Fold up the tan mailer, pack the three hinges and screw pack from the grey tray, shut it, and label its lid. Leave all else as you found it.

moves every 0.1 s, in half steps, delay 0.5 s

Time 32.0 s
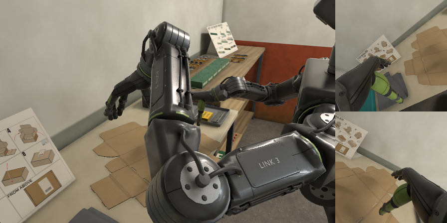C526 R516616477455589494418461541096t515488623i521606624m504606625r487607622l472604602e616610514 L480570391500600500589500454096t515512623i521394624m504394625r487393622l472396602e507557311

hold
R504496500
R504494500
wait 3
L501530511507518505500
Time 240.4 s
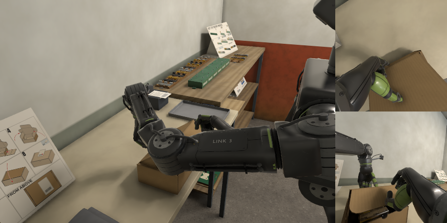C526 R522611435420552528479431569010t518529606i517565608m507544574r490540566l479539560e606642458 L489627448568573491567433469069t516510623i515394624m507456574r490459566l479461559e501584374

hold
hold
hold
hold
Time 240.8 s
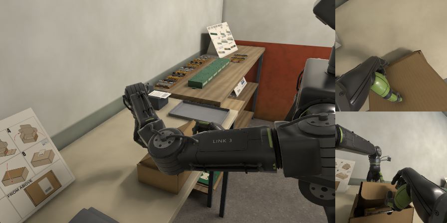C526 R520614431417550525474426562010t518529606i517565608m507544574r490540566l479539560e607642461 L489627448568573491567433469069t515509623i515394624m507456574r490459566l479461559e501585374

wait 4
Lt499498500
hold
R502508499
R504528498 Lt499498501
R504544500
R499544503
R494538505 Lt499498500
R489532505e498498510 Lt499499500
R486526507e494496510
R483522511i500499500e493496508
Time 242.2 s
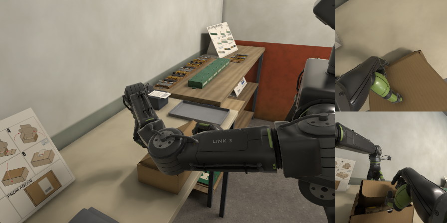C526 R520617430417550525474426562010t518529606i517565608m507544574r490540566l479539559e608642462 L489627448568573491567433469069t515509623i515394624m507456574r490459566l479461559e501585374

R481518512
R481514512i500499501
R482510509 Lt500499500
hold
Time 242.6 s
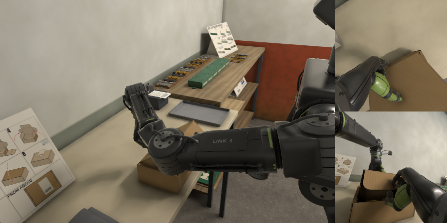C526 R519625431417549525474426562010t518529606i517565607m507544574r490540566l479539559e610642464 L489627448568573491567433469068t515508623i515394624m507456574r490459566l479461559e501585374

hold
Lt501500500
hold
hold
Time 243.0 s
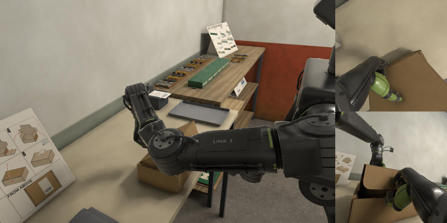C526 R515630433417549525474425561010t518529606i518564607m507544574r490540566l479539559e609641465 L490627448568573491568433469068t515508623i515394624m507456574r490459566l479461559e501585374

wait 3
R500502500 L504500498503500505500
R502504499 L505502497505500511500
R504504498 L507504496506500513500
R504504498 L510506497507502514500
R504502498 L512506496507500514500
R504500498i500503500 L512508496507500514500
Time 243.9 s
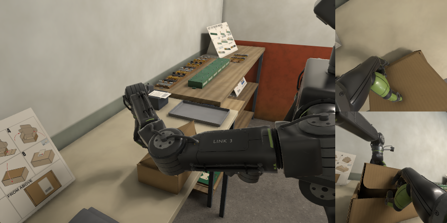C526 R514631434416549525474425561010t518529606i518564608m507544574r490540566l479539559e608641465 L490627448568573491568433469068t516508623i515394624m507456574r490459566l479461559e501585374

R504500498 L512508496505500515500
R505498497i499504501 L513508496505500515500t499499500
R519482493i499505502
R531464491499500498500 L508508498503502505500
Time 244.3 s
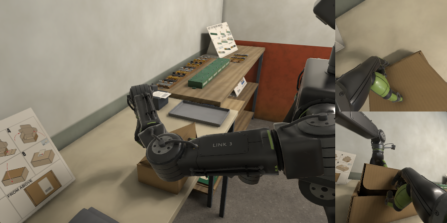C526 R514632434417549525474426562009t518529606i518562608m507544574r490540566l479539559e609641465 L490628448561579494573441465069t516509623i515394624m507456574r490459566l479461559e500586369

R534454510488502490500 L510508497506502513500
R529450537478506482500i500499500e507500505 L512508496509500522500t499499500
R520446573467506474500e498496514 L513510496510500524500
R512446601464504469500e491492527 L512512496512500523500
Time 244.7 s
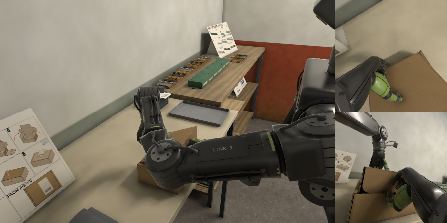C526 R515633433417549525474426562009t518529606i518562606m507544574r490540566l479539560e610642465 L491629448554584497578449464068t516508623i515394624m507456574r490459566l479461559e500588365

R501462615479492470500e497482566 L509514496512500523500t499500500
R491478621497478475500e511466608 L509512496511500526500
R483490622511466481500e538446640 L510512497511500526500
R479498620518458487500e559422651 L512512496511500522500
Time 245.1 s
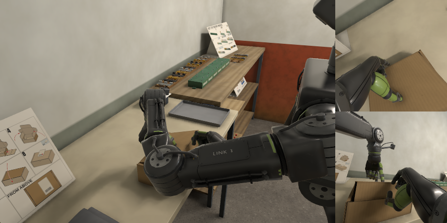C526 R521625436421557522470433568011t518529606i517566608m507544574r490540566l479539559e612642464 L492630447546589501582458461068t516508623i515394624m507456574r490459566l479461559e500589361

R478502618521456488500 L507508496507500514500
R478502609519458488500
R482502589515466490500
R486502567513476494500
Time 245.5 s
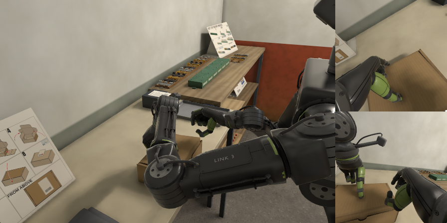C526 R522618459435576507453453575010t518529606i517565608m507544574r490540566l479539559e613638479 L493633447530595509588476458068t516508623i515394624m507456574r490459566l479461559e500592356

R494500537507486496500
L503500496
hold
Lt501500500
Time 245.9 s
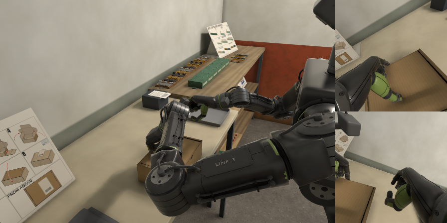C526 R517619484442582499428450548010t518529606i517565608m507544574r490540566l479539560e626619508 L493635447520597514590488457067t515508623i515394624m507456574r490459566l479461559e501594353

R501500497
hold
R501500497
R500500496
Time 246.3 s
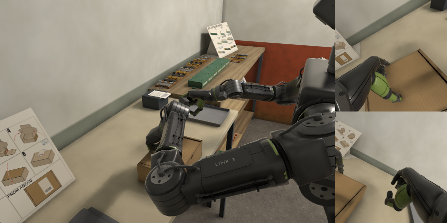C526 R515619494446584497421450536010t518529606i517565608m507544574r490540566l479539560e630609515 L493635447520597514590488457068t515508623i515394624m507456574r490459566l479461559e501594353

hold
Lt501501500
hold
hold
Lt501500500
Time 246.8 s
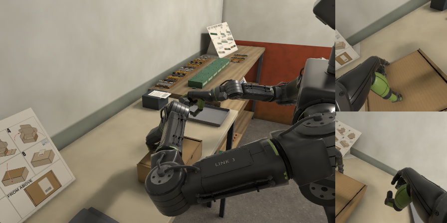C526 R515620493445584497421450537010t518529606i517565608m507544574r490540566l479539559e630609515 L494635447520597513590488457067t515507623i515394624m507456574r490459566l479461559e501594353

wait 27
Lt500499500
Lt500499500
Lt500499500
Lt500500501
Lt500500501
Lt501500500
Lt500500499
hold
hold
hold
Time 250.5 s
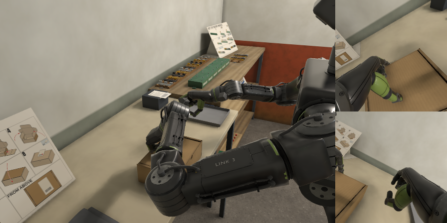C526 R515620493446584497421450537010t518529606i517565608m507544574r490540566l479539559e630610515 L494635447520597513590488457068t516508623i515394624m507456574r490459566l479461559e501594353

hold
hold
hold
hold
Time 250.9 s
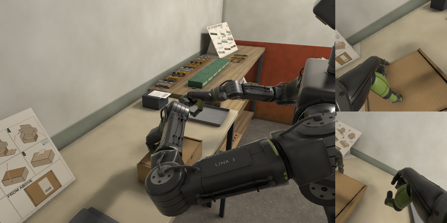C526 R515620493445584497421450537010t518529606i517565608m507544574r490540566l479539560e630610515 L494635447520597513590488457068t516508623i515394624m507456574r490459566l479461559e501594353

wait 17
R497502539506504508500t500498500i500502500 L494476501t499496502i500502501
R492508582513508513500t499495500i499504499 L486454503t500488501i500512502
R490512610517510516500 L480444496502510504500t500483494e488466495
R488514620519512520500i500502500 L479450484500522504500t500487491i500513498
R489514622521512521500i500501500e511516486 L473460460500538509500t500488484i500511491
R487514622521512521500e496528479 L471468441500552513500t501488488i501513484
R487512622521512521500e481542471 L470472430501558515500t501487492i501511485
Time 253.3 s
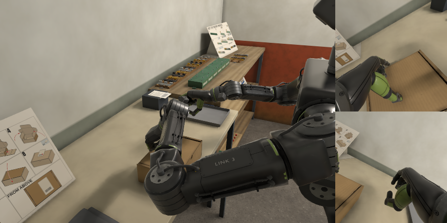C526 R514620499442582501424446537012t518528606i517566608m507544574r490540566l479539560e631609515 L492632447520597514590488457065t515506624i515396624m507456574r490459566l479461559e501593353

R487514622521512521500 L471474432500560513500t501490497i501510491
R489516622519514520500 L472478440502562513500t501487499i501510497
R489516617518514518500 L476484447501562511500t501493500i502512500
R491512594517510516500 L483494457500562509500i501511500
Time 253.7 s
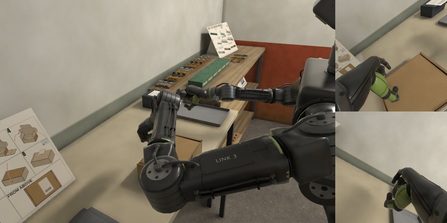C526 R512623523434573515434433534017t517524606i517569608m507544574r490540566l479539560e636610514 L488623444518598510582491443039t516489614i515413622m507456574r490459566l479461559e499587348

R494508568512508512500 L488500468500562509500t500497500i500505500
R497504535 L491506473501562506500t499503499i500502499
R500498509502502504500 L494508474501564506500t500498497i502508496m500500498r500500498l500500498
L496508478499562507500t500499500i500501500m499500500r500501500l500500501
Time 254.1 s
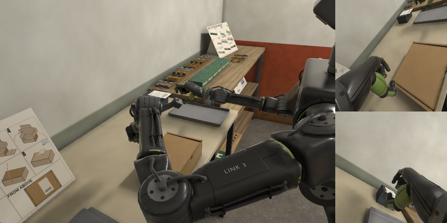C526 R508627554426558533449419527017t517524606i517570608m507544574r490540566l479539560e629620507 L481618428509599504545500411014t517472607i517430607m507456574r490459566l479461559e500582331

L496506479499558507500t500499501m500500501l500500501
L496504482500548504500t500495498i500504499m500500499r500500499l500500499
L497504486499536503500t500499500i500499501m500500501r500499500l500499500
L498502492499518503500l500500501
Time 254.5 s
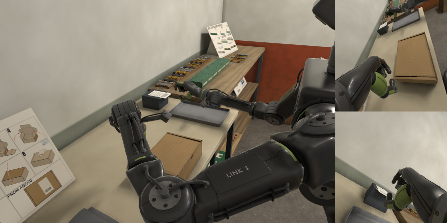C526 R506629567424551540455414523017t517524606i517570608m507544574r490540566l479539560e617625501 L477618421505600501500501400008t517470606i518437607m507456574r490459566l479461559e501582328

L501498497500506500500m500500501r500500501l500500501
Lt500501501
hold
hold
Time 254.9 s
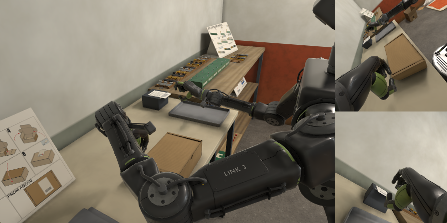C526 R506629567423550540456413523017t517524606i517570608m507544574r490540566l479539560e616625501 L476620417501600500462500408002t517466605i519442606m506456573r490460565l479461559e500584332

hold
R502496499
R502494499
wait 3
B503497500
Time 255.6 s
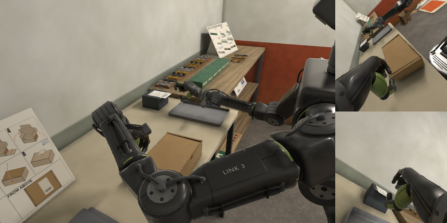C526 R506629567423550540456413523017t517524606i517570608m507544574r490540566l479539560e616625501 L476620417500600500456500410005t517467606i518439608m506456574r490460566l479461560e500584333

B511489500
B519482500
B521481500
B514487500
hold
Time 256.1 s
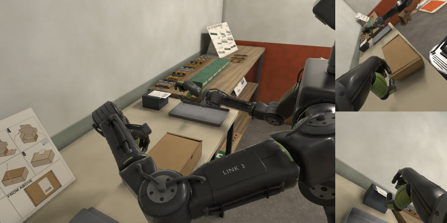C526 R506629567423550540456413523017t517524606i517570608m507544574r490540566l479539560e616625501 L476620417500600500457500410005t517467606i518439608m506456574r490460566l479461560e500584333

hold
hold
hold
hold
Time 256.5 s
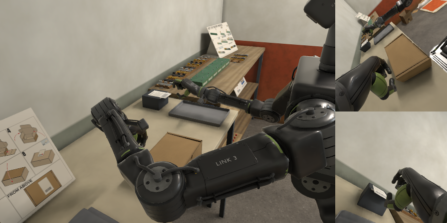C526 R503629575423550540456413523017t517524606i517570608m507544574r490540566l479539560e613625509 L472620425500600500457500410005t517467606i518439608m506456574r490460566l479461560e497584342

hold
hold
hold
hold
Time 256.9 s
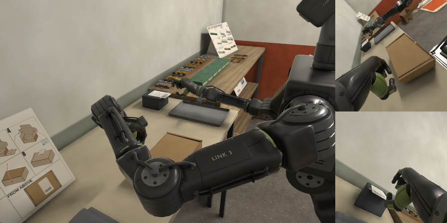C526 R503627576423549540456413523017t517524606i517570608m507544574r490540566l479539560e614625511 L472620426500600500457500410005t517467606i518439608m506456574r490460566l479461560e497584342

R501498497
R487520506
R475540512
R471544514
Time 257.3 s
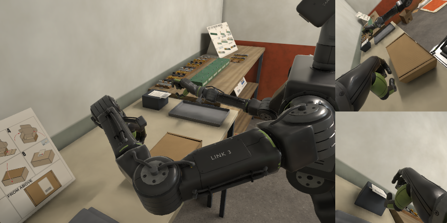C526 R502629577423550540456413524017t517524606i517570608m507544574r490540566l479539560e613625511 L472620427501600500457500410005t517467606i518439608m506456574r490460566l479461560e496584344

R470536512500498500500
R476520510
R480506510
R481500512
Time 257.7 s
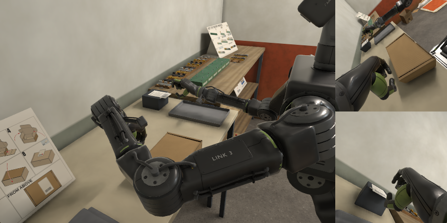C526 R503629577423550540456413523017t517524606i517570608m507544574r490540566l479539560e610625510 L472620427500600500457500410005t517467606i518439608m506456574r490460566l479461560e496584343

R482500509
R488498504
hold
hold
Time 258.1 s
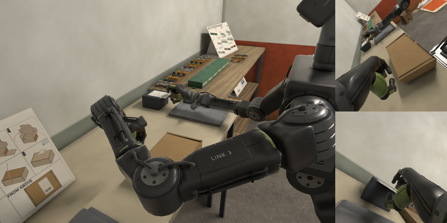C526 R495639580423550539456413523017t517524606i517570608m507544574r490540566l479539560e599623509 L472620427500600500457500410005t517467606i518439608m506456574r490460566l479461560e496584343

hold
hold
hold
Rt501505500i501495500
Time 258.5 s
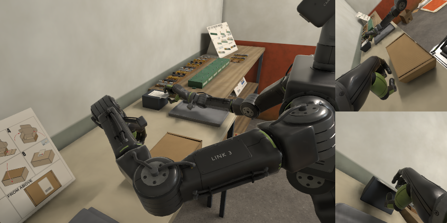C526 R491639582423550539456413523017t517524606i517570608m507544574r490540566l479539560e592619510 L472620427500600500457500410005t517467606i518439608m506456574r490460566l479461560e496584343

hold
Ri500495500
Rt500502500i500495500
Ri500495500
Rt500502500i501495500 L502498499
